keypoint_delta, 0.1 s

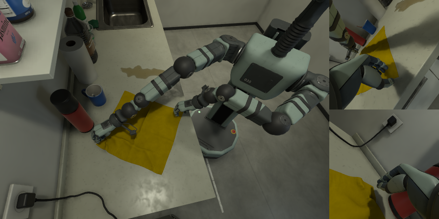R -248 718 232, -43 85 -29, -72 -52 -46, 0, tips 12 34 104, 18 42 105, 3 41 105, -10 43 102. L 141 730 402, -3 100 -1, 100 3 0, 28, tips 13 -19 105, 18 -59 105, 3 -60 105, -10 -60 102. Camera 755, 6 87 49, 100 -7 0

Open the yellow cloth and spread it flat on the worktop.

R502509501495497496495496497t500504499i500497499m500499499r500500500 L500503500505500500496499500t500500500i500500500m500500500r500500500
